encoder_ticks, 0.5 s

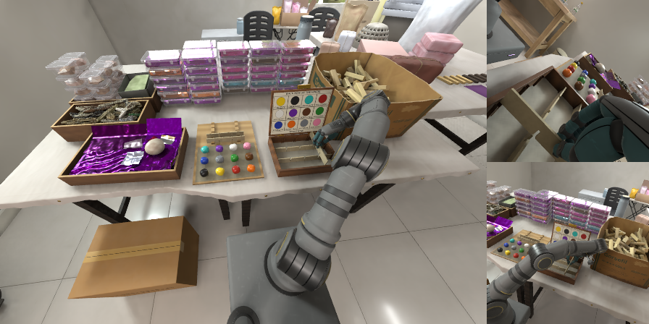R joints 42 42 -1 57 36 111 -128, 427 -214 61, 0 15 -99, 3 99 15, 0, tips 13 35 103, 19 44 105, 6 44 104. Torso joints 309. Base. Camera 15 148 525, 62 -9 -78, -14 -99 0
2526,2532,2033,2701,2455,3306,591,0,13,35,103,19,44,105,6,44,104,309,0,0,2048

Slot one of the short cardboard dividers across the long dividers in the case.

2517,2545,2033,2694,2437,3307,581,0,19,70,80,15,25,94,3,25,91,309,0,0,2048
